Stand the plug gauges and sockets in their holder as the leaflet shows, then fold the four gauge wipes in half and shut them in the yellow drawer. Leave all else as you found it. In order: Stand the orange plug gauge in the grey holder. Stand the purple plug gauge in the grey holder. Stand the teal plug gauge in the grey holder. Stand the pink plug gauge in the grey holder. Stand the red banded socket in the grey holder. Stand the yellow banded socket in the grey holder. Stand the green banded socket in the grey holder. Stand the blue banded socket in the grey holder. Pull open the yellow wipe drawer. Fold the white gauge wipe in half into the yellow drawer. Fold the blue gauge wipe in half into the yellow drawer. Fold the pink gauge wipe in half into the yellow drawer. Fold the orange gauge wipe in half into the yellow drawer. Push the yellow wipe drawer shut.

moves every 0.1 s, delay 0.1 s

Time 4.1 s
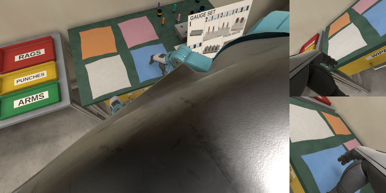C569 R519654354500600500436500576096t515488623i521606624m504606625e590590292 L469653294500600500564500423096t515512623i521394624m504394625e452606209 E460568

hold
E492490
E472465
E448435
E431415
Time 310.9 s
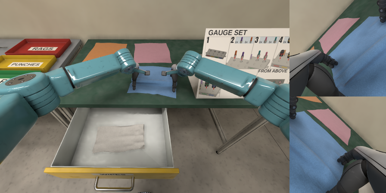C549 R538610372500600505507495600096t515490624i521603625m504606625e589560294 L487610375500600505493505400096t515509623i521395625m504393625e430556300 E500549

R500503493 L499504490
R500504493t501495498 L498503490t501503499
R500503493 L499503490t501501500
R499503494t500494498e504498498 L499503490t501500500
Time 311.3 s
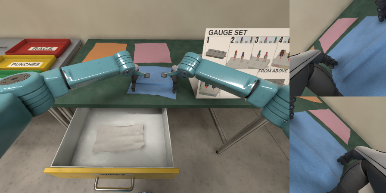C549 R538610370500600505507495600096t515490623i521603625m504606625e591561293 L487610371500600505493505400096t515508623i521395625m504395625e427556299 E500549

R499503494 L499504490t501499500
R499503494 L499504490
R500503493 L499504489t501503500
R500503493 L499504489
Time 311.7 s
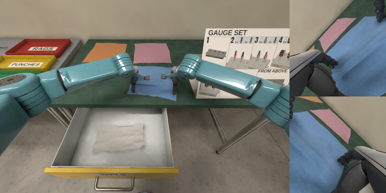C549 R537611368500600505507495600096t515487623i521603625m504606625e592560293 L487610367500600505493505400092t515502624i521395625m504395625e424556299 E500549

R500503495t501497499 L499504492t502505499
Rt501498499 Lt502505499
hold
hold
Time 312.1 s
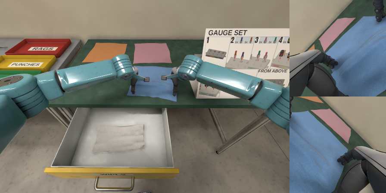C549 R537611366500600505507495600096t515487622i521603625m504606625e592560292 L486610366500600505493505400091t516501624i521395625m504395625e423557298 E500549

Rt501500500
L500504498
Rt501501500
Rt501502500
Rt502503500 Lt502506499
Rt503503501
Rt504505501
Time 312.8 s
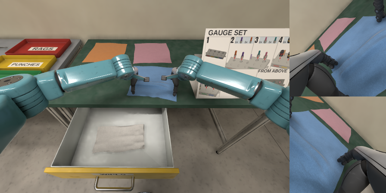C549 R537611366501600505507495600096t515488622i521603625m504606625e592560293 L486610366500600505493505400091t516501624i521395625m504395625e423557298 E500549

Rt503507502
Rt504508502
Rt504506501
hold
Rt503504501
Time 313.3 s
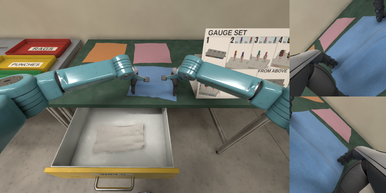C549 R537611366501600505507495600096t517490622i521603625m504606625e592560293 L486610366500600505493505400092t517501624i521395625m504395625e423557298 E500549

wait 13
Rt502504500
hold
Rt501504501
Rt501503501
hold
hold
hold
hold
hold
hold
hold
hold
hold
hold
hold
Rt500503500 Lt501505499
hold
Rt500503501
hold
hold
hold
